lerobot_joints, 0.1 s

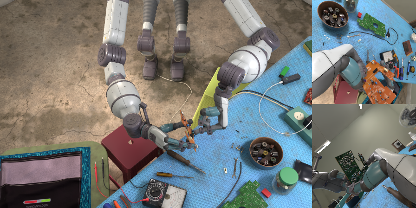R joints 97 6 -34 53 133 -37 -25, 1032 136 133, -7 100 -1, 90 6 44, 70, tips 51 -7 150, 21 112 156, 7 54 141. L joints 108 36 -44 85 62 -80 125, 1000 166 136, 38 -80 -46, -37 -59 72, 0, tips 30 -52 101, 26 -58 153, 8 -54 93. Torso joints 168. Camera 1746 44 1397, -56 -3 -83, -6 100 0
{"right_j1.pos": 97.3, "right_j2.pos": 6.2, "right_j3.pos": -34.2, "right_j4.pos": 52.7, "right_j5.pos": 133.0, "right_j6.pos": -36.7, "right_j7.pos": -24.9, "right_grip.pos": 59, "right_thumb_x.pos": 50.9, "right_thumb_y.pos": -7.3, "right_thumb_z.pos": 150.4, "right_index_x.pos": 20.6, "right_index_y.pos": 112.1, "right_index_z.pos": 156.2, "right_middle_x.pos": 6.8, "right_middle_y.pos": 53.7, "right_middle_z.pos": 140.8, "left_j1.pos": 107.6, "left_j2.pos": 36.2, "left_j3.pos": -44.4, "left_j4.pos": 84.5, "left_j5.pos": 61.6, "left_j6.pos": -79.6, "left_j7.pos": 125.3, "left_grip.pos": 0, "left_thumb_x.pos": 29.7, "left_thumb_y.pos": -52.4, "left_thumb_z.pos": 101.4, "left_index_x.pos": 26.2, "left_index_y.pos": -58.4, "left_index_z.pos": 153.1, "left_middle_x.pos": 8.3, "left_middle_y.pos": -54.5, "left_middle_z.pos": 93.2, "t1.pos": 168.4}

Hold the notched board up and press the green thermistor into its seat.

{"right_j1.pos": 97.3, "right_j2.pos": 6.2, "right_j3.pos": -34.2, "right_j4.pos": 52.7, "right_j5.pos": 133.0, "right_j6.pos": -36.6, "right_j7.pos": -24.8, "right_grip.pos": 46, "right_thumb_x.pos": 48.0, "right_thumb_y.pos": 20.8, "right_thumb_z.pos": 152.9, "right_index_x.pos": 23.4, "right_index_y.pos": 89.2, "right_index_z.pos": 157.0, "right_middle_x.pos": 6.8, "right_middle_y.pos": 53.6, "right_middle_z.pos": 140.8, "left_j1.pos": 107.5, "left_j2.pos": 36.3, "left_j3.pos": -44.4, "left_j4.pos": 84.6, "left_j5.pos": 61.6, "left_j6.pos": -79.6, "left_j7.pos": 125.4, "left_grip.pos": 0, "left_thumb_x.pos": 30.0, "left_thumb_y.pos": -55.0, "left_thumb_z.pos": 99.8, "left_index_x.pos": 25.4, "left_index_y.pos": -59.8, "left_index_z.pos": 153.3, "left_middle_x.pos": 8.4, "left_middle_y.pos": -54.5, "left_middle_z.pos": 93.8, "t1.pos": 168.4}
